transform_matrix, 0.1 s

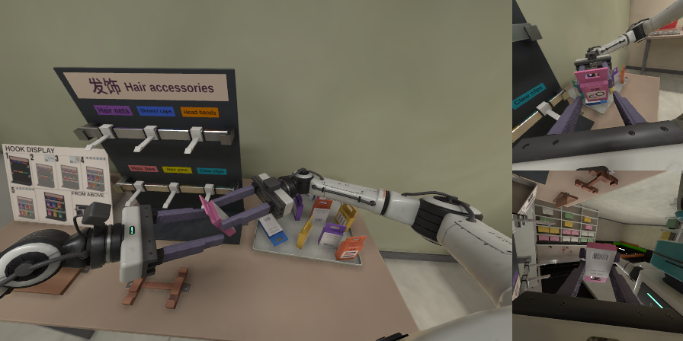R 416 -26 255, -23 97 8, -97 -23 0, 57. L 409 1 229, 20 -89 -40, -98 -21 -1, 74. Base. Head -18 38. Camera 152 -27 578, 75 -24 -62, -31 -95 0
right matrix: -0.019 -0.974 -0.227 0.416 0.079 -0.227 0.971 -0.026 -0.997 0.001 0.081 0.255; gripper: 0.057
left matrix: 0.075 -0.977 0.197 0.409 -0.394 -0.211 -0.894 0.001 0.916 -0.010 -0.401 0.229; gripper: 0.074
base: 0.000 0.000 0.000
head: -0.314 0.664

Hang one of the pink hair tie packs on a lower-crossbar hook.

right matrix: -0.019 -0.974 -0.227 0.416 0.079 -0.228 0.971 -0.026 -0.997 0.001 0.082 0.255; gripper: 0.053
left matrix: 0.068 -0.977 0.200 0.414 -0.392 -0.211 -0.895 -0.017 0.917 -0.018 -0.397 0.221
